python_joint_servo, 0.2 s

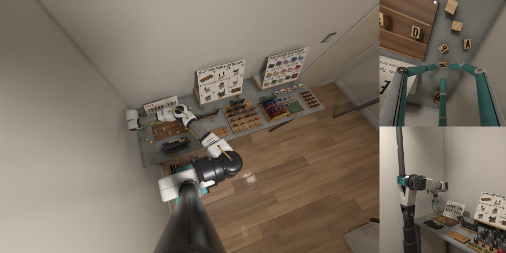R joints 77 -13 -106 67 76 -70 5, 555 254 50, 12 4 -99, 17 98 6, 40, tips 0 -26 199, 23 13 200, -22 13 199. Torso joints 480. Base. Camera 32 -18 1139, 34 -11 -93, -31 -95 0
arm.servo_j([1.346, -0.227, -1.848, 1.167, 1.328, -1.224, 0.084])
arm.gripper.move(0.040)
arm.move_thumb(0.000, -0.026, 0.199)
arm.move_index(0.023, 0.013, 0.200)
arm.move_middle(-0.022, 0.013, 0.199)
torso.move(0.480)
base.move(0.000, 0.000, 0.000)

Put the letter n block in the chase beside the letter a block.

arm.servo_j([1.331, -0.232, -1.856, 1.150, 1.320, -1.213, 0.078])
arm.move_index(0.024, 0.014, 0.199)
arm.move_middle(-0.022, 0.012, 0.199)
